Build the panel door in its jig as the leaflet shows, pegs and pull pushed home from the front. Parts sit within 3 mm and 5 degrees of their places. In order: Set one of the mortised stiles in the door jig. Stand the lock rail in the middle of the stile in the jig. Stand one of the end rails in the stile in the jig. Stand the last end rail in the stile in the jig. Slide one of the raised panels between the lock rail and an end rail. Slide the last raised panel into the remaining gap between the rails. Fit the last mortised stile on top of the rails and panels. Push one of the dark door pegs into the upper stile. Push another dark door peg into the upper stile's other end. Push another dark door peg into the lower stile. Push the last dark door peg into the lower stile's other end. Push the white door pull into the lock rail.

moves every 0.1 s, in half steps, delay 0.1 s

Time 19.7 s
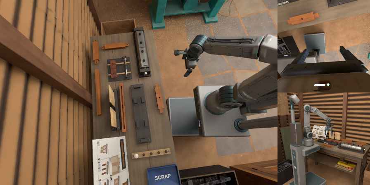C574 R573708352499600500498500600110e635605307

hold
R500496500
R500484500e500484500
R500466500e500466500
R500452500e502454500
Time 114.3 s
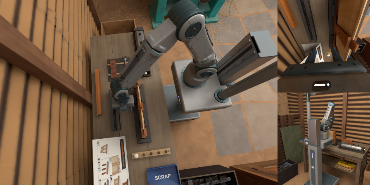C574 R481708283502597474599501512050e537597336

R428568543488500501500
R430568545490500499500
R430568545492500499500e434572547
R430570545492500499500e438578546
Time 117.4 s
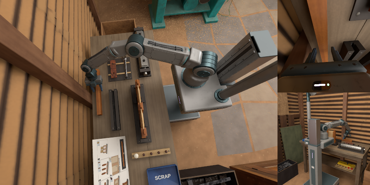C574 R424762328506591458599500514050e497664360

R500522500
hold
hold
R500500500500500500460
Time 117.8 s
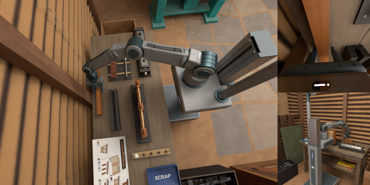C574 R424767327506591458599500514050e497669359

R500500500500500500460
R500500498500500500460
R500498498500500500490
R500498500500500500490
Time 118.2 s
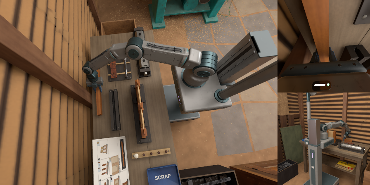C574 R424767327506591458599500513028e497669359

R500498500500500500490
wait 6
R500498502
R500496502
hold
hold
hold
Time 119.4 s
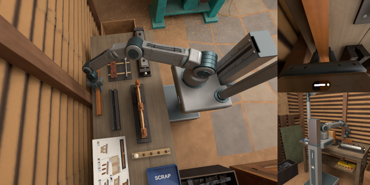C574 R424766327506591458599500513028e497668359

R502468500
R506438497e509448515
R523412486
R544408474
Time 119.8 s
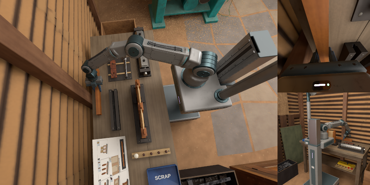C574 R425761327505591459599500513028e498663361

R557406462
R564414460
R568420457
R570422457
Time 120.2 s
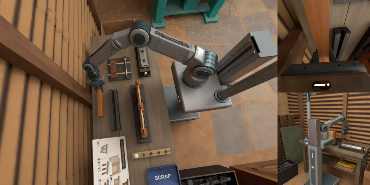C574 R437741320505591459599500513028e506635362

R572422453
R572424453
R574428453
R576432453e555428489
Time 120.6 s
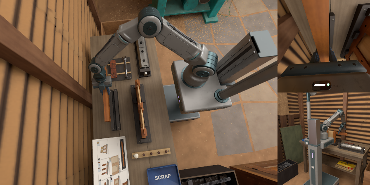C574 R450727311505591458599500513028e514621359

R578432450
R578432450
R576434451
R578434452
